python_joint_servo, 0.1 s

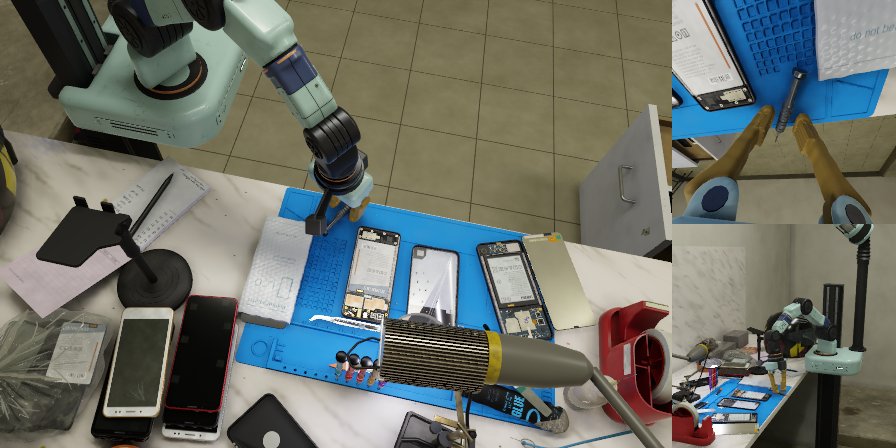R joints 30 43 88 16 50 -102, 381 -129 26, 10 18 -98, -89 46 0, 26. Torso joints 635. Camera 420 -546 719, -6 48 -88, 98 20 4
arm.servo_j([0.518, 0.754, 1.530, 0.274, 0.880, -1.787])
arm.gripper.move(0.026)
torso.move(0.635)

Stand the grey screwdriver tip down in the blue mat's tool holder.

arm.servo_j([0.520, 0.770, 1.531, 0.276, 0.866, -1.801])
